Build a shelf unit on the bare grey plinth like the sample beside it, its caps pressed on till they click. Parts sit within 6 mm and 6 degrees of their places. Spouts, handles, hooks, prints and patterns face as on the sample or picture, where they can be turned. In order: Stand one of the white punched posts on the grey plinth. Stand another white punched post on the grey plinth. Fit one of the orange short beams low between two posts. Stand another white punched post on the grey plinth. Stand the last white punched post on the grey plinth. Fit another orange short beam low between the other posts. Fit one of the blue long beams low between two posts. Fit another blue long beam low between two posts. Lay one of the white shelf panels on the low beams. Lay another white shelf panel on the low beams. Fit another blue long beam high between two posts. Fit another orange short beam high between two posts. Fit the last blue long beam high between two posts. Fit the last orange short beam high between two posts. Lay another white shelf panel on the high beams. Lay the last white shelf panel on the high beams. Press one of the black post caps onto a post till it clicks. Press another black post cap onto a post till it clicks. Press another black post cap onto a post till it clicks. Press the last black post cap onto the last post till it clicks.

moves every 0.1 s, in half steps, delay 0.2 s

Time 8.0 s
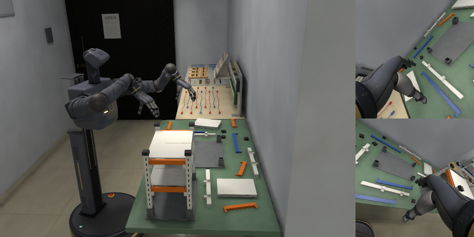C521 R449660684500600500593500464096t515488623i521606624m504606625r487607622l472604602e397621617 L502665762500600500407500536096t515512623i521394624m504394625r487393622l472396602e453661833

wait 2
Li501500500r500511501l500502501
Li502500500m501500500r500542494l502524507
Li502500500m502500500r502563467l506554496
Lr503549448l507560468
Ll504537455
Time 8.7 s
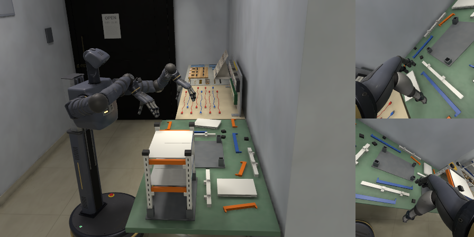C521 R449660684500600500593500464096t515488623i521606624m504606625r487607622l472604602e397621617 L502665762500600500407500536096t515512623i523395624m505394625r488439612l475425609e453661833

Ll501510466
Ll500500487
Lr500499495l501500495
Ll501499496
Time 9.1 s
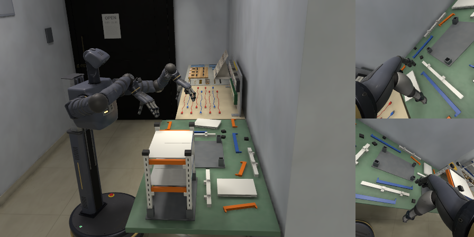C521 R449660684500600500593500464096t515488623i521606624m504606625r487607622l472604602e397621617 L502665762500600500407500536096t515512623i523394624m506394625r490460570l478462563e453661833

Ri501500500r500489501l500498501 Ll500499497
Ri502500500m501500500r500458494l502476507 Lr500500499l500499499
Rm502500500r502437467l506446496
Rm502500500r503451448l507440468
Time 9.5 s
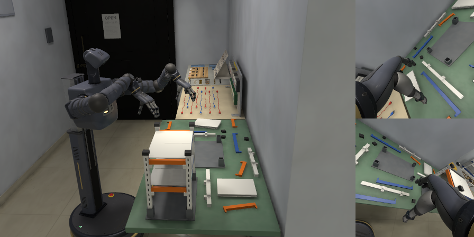C521 R449660684500600500593500464096t515488623i522605624m504606625r487588622l472597606e397621617 L502665762500600500407500536096t515512623i523394624m506394625r490459566l479461560e453661833

Ri501500500l505463455
Rl501490466
hold
Rr500500498l500502495
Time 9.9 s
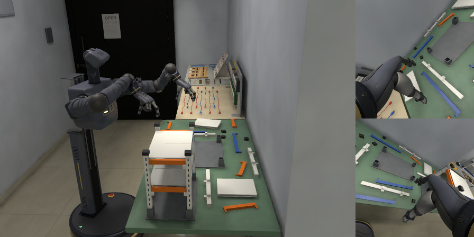C521 R449660684500600500593500464096t515488623i524605624m506606625r490539571l479538566e397621617 L502665762500600500407500536096t515512623i523394624m506394625r490460566l479461560e453661833

R500496500r500501496l501501497 L500496500
R500484500r500501496e500486500 L500484500e500486500
R500470500r500500498l500500499e500470500 L500470500e500468500
R498458500r500500499e500458500 L498458500e500460500
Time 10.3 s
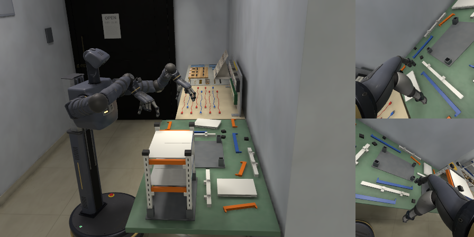C521 R449659684500600500593500464096t515488623i524605624m506606625r490540567l479539560e397619617 L503664762500600500407500536096t515512623i523394624m506394625r490460566l479461560e453660833

R498448500e498454500 L498448500e504456497
R500452500e498458500 L500452500e504458497
R500464500e500464500 L500462500e502464500
R500468500e502466500 L500468500e498466500
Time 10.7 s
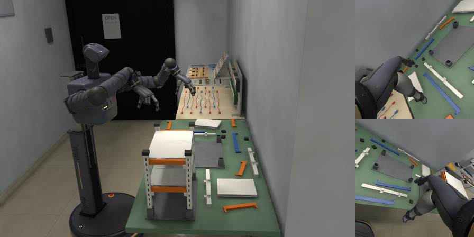C521 R449648684500600500593500464096t515488623i524605624m506606625r490540566l479539560e397610617 L502654762500600500407500536096t515512623i523394624m506394625r490460566l479461560e453650833

R500462500e502462500 L500462500e498460500
R500456500e500456500 L500456500e500456500
R498456500e500456500 L498456500e500456500
R498458500e500458500 L498458500e500458500
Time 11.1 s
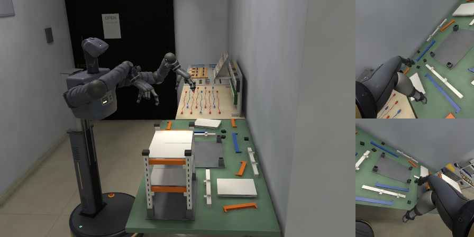C521 R449640684500600500593500464096t515488623i524605624m506606625r490540566l479539560e397602617 L503645762500600500407500536096t515512623i523394624m506394625r490460566l479461560e453642833

R500460500e500460500 L500458500e500458500
R500464500e500460500 L500462500e500460500
R500472500e502464498 L500472500e495464505
R500486500 Le495478505
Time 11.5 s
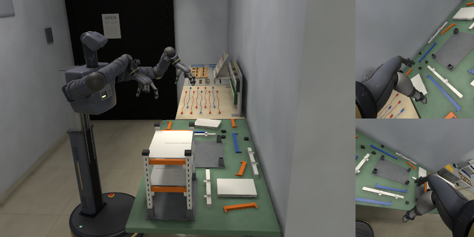C521 R449631684500600500593500464096t515488623i524605624m506606625r490540566l479539560e397593617 L502636762500600500407500536096t515512623i523394624m506394625r490460566l479461560e453633833

L500498500
hold
hold
hold
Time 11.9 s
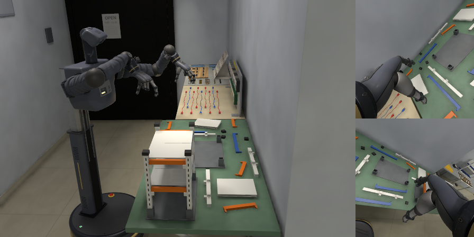C521 R449630684500600500593500464096t515488623i524605624m506606625r490540566l479539560e397590617 L502635762500600500407500536096t515512623i523394624m506394625r490460566l479461560e453630833

hold
B500500503
B500500510
B500500518
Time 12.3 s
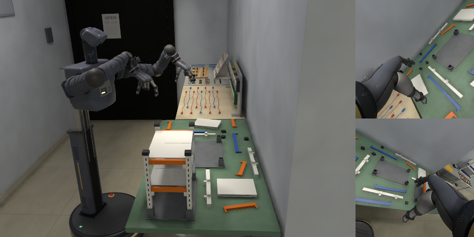C521 R449630684500600500594500465096t515488623i524605624m506606625r490540566l479539560e397590617 L502635763500600500406500535096t515512623i523394624m506394625r490460566l479461560e452630833

B500500527
L499500504 B500500535
B500500542
B500500548
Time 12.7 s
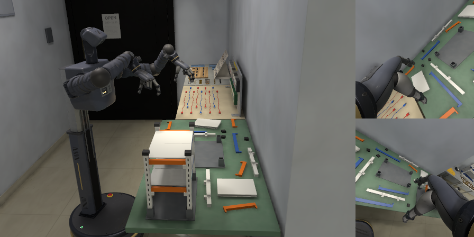C521 R452630691500600500596500472096t515488623i524605624m506606625r490540566l479539560e406590621 L500635774500600500404500528096t515512623i523394624m506394625r490460566l479461560e445630841

B500500555
R500500502 L500498502 B500500561
B500500567
L498500502 B500500571
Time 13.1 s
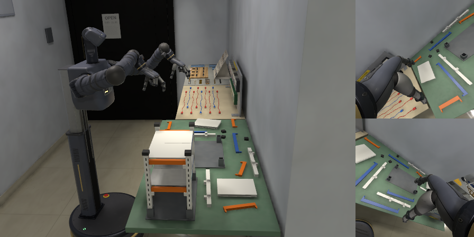C521 R458630708500600500599500488096t515488623i524605624m506606625r490540566l479539560e424590631 L492635797500600500401500512096t515512623i523394624m506394625r490460566l479461560e427630855

B500500575
B500500578
L498498500 B500500581
B500500583
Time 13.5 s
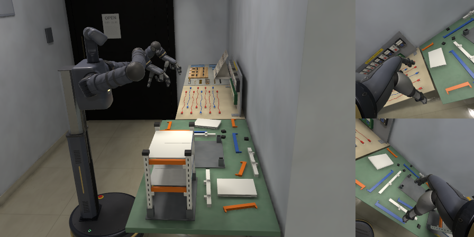C521 R462630737500600500599500513096t515488623i524605624m506606625r490540566l479539560e446590650 L472635831500600500401500487096t515512623i523394624m506394625r490460566l479461560e398630868

B500500583
B500500583
B500500583
B500500581
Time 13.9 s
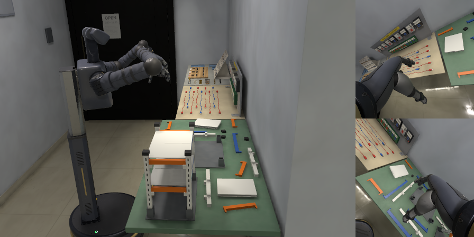C521 R459630764500600500593500537096t515488623i524605624m506606625r490540566l479539560e465590676 L445635858500600500407500463096t515512623i523394624m506394625r490460566l479461560e364630876

B500500578
B500500575
B500500572
B500500567
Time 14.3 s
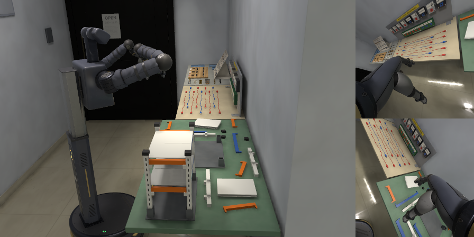C521 R450630788500600500582500558096t515488623i524605624m506606625r490540566l479539560e476590705 L414635877500600500418500442096t515512623i523394624m506394625r490460566l479461560e331630875

B500500561
B500500554
L502500498 B500500548
L504500497 B500500541
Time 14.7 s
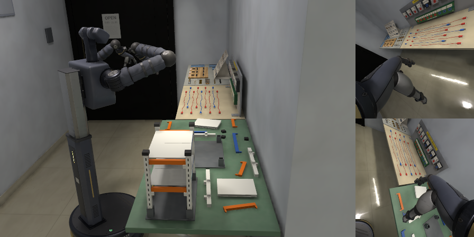C521 R440630803500600500571500570096t515488623i524605624m506606625r490540566l479539560e480590729 L390635885500600500429500430096t515512623i523394624m506394625r490460566l479461560e305630868

B500500534
R502500498 L502498500 B500500526
B500500518
B500500510
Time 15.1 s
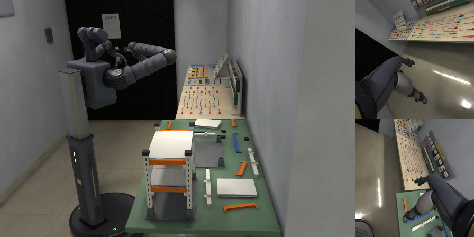C521 R432630813500600500563500578096t515488623i524605624m506606625r490540566l479539560e480590742 L374635888500600500437500422096t515512623i523394624m506394625r490460566l479461560e292630863

L504500497 B501500502
R502500498 B505500492
B511500481
R504500501 B517500470
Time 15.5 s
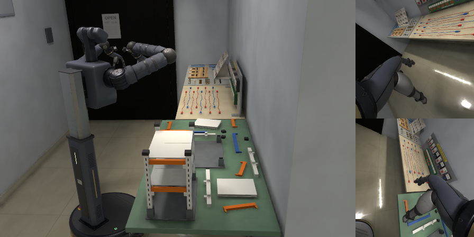C521 R432629813500600500562500578096t515488623i524605624m506606625r490540566l479539560e480590744 L374635888500600500438500422096t515512623i523394624m506394625r490460566l479461560e291630863

R509502503 L509502503 B523499460
B528499451
B533498444
L504500499 B537498437
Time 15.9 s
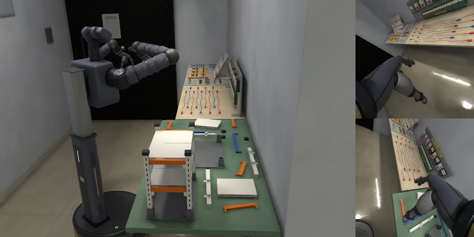C521 R447629811500600500571500570096t515488623i524605624m506606625r490540566l479539560e487590736 L397635892500600500429500430096t515512623i523394624m506394625r490460566l479461560e313630876

R502500498 B541497431
L504500499 B544497427
B546497424
B547497422
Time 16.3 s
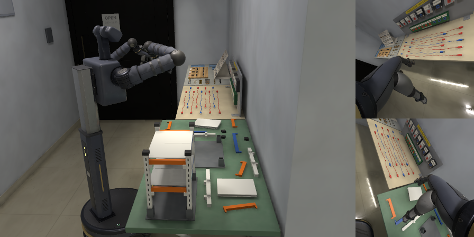C521 R472630802500600500584500554096t515488623i524605624m506606625r490540566l479539560e496590721 L440635892500600500416500446096t515512623i523394624m506394625r490460566l479461560e354630894

B547496420
B547496420
B546496423
B544497427
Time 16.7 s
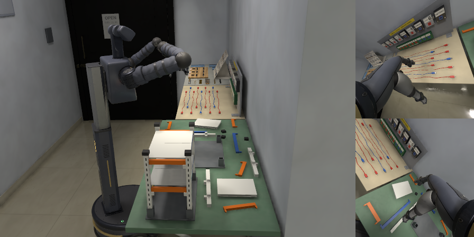C521 R502630783500600500595500530096t515488623i524605624m506606625r490540566l479539560e502590701 L496635878500600500405500470096t515512623i523394624m506394625r490460566l479461560e407630903

B541497431
B538497436
B534497443
B530498452
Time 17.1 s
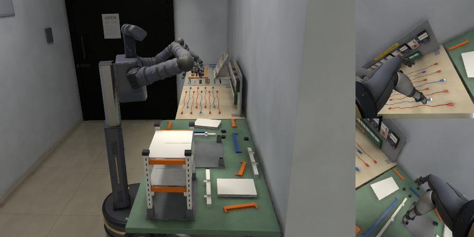C521 R519630766500600500599500512096t515488623i524605624m506606625r490540566l479539560e504590683 L531635861500600500401500488096t515512623i523394624m506394625r490460566l479461560e454630900

L496498501 B525498462
R496498503 B519499470
B512499479
L492498503 B506499488
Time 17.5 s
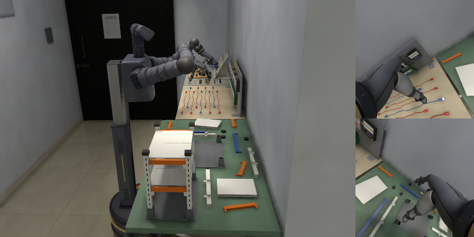C521 R530630752500600500600500498096t515488623i524605624m506606625r490540566l479539560e503590672 L554635844500600500400500502096t515512623i523394624m506394625r490460566l479461560e481630894

R494498503 L492498503
hold
hold
hold
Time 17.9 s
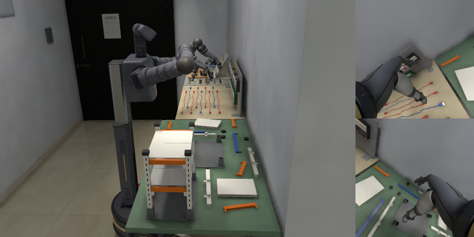C521 R530630751500600500600500497096t515488623i524605624m506606625r490540566l479539560e503590671 L554635843500600500400500503096t515512623i523394624m506394625r490460566l479461560e484630894

hold
hold
L498498500
hold
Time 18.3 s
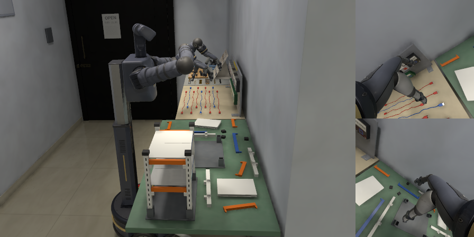C521 R530630751500600500600500497096t515488623i524605624m506606625r490540566l479539560e503590671 L555635843500600500400500503096t515512623i523394624m506394625r490460566l479461560e485630893

hold
hold
R500502500500496502500t500508501i500489501m500492500 B500500500
R500504500501490504500t500512501i500485501m500488500
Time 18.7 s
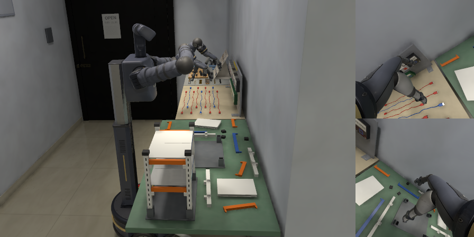C521 R530630751500600500600500497096t515488623i524605624m506606625r490540566l479539560e503590671 L555635843500600500400500503096t515512623i523394624m506394625r490460566l479461560e485630893

R498510498499484506500t500513501i500487500m500488500
R496518499499478508500t500512500i500489500m500488500
R493530497500472510500t500513500i500488500m500488500
R489540498500466510500t500512500i500488500m500488500
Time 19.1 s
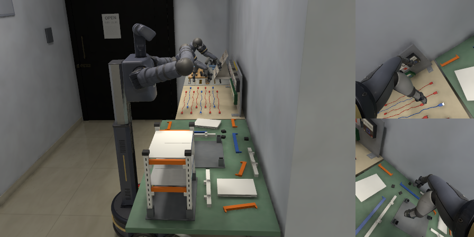C521 R529633751495600499599505511068t515505624i524586625m506589625r490540566l479539560e503593668 L555635843500600500400500503096t515512623i523394624m506394625r490460566l479461560e485630893

R488548498500464510500t500512500i500494500m500488500
R488552498500464510500t500504500i500495500m500495500
R487556496501464508500t500502500m500495500
R485558496501462508500t500503500
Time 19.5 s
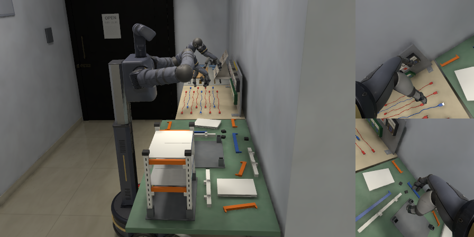C521 R526643750488599496592513537046t515516624i524576625m506577625r490540566l479539560e501602663 L555635843500600500400500503096t515512623i523394624m506394625r490460566l479461560e485630893

R483560497503462506500t501512498i499494499m500493498r500500499l500500499e486540478
R484562499505464505500t500502500i500499500m500499500r499500500l501500500e484538476
R484564499505464503500t500499500i500501500r499500500
R483568497505462503500r500500501
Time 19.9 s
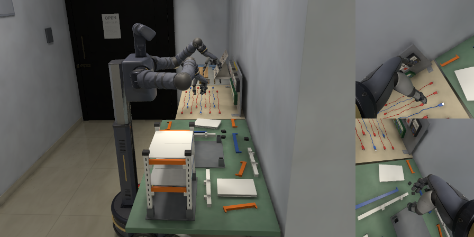C521 R523655750485599495580515559034t516523624i523572625m506572624r490540566l479539559e499611658 L555635843500600500400500503096t515512623i523394624m506394625r490460566l479461560e484630893

R483570497504462501500
R483576497506464501500
R484582499508464499500
R482588499508464497500r500500499
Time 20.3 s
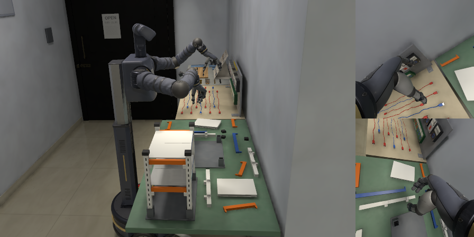C521 R519673749485599494557513581040t515520624i523574625m506574625r490540567l479539560e495621654 L555635843500600500400500503096t515512623i523394624m506394625r490460566l479461560e485630893

R482594499507464495500e482544491
R484600499507464495500e485542494
R484598499507466493500
R486592500507468491500
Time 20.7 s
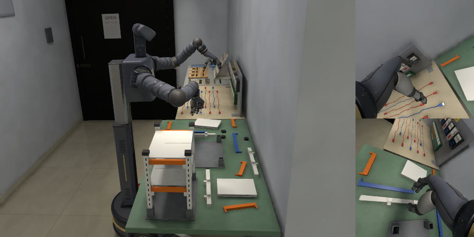C521 R516694749490599496533507594040t515520624i523574625m506574625r490540566l479539560e491631652 L555635843500600500400500503096t515512623i523394624m506394625r490460566l479461560e485630893

R488580500508468489500
R490568500506470489500
R494552499505478491500
R496538501503488493500
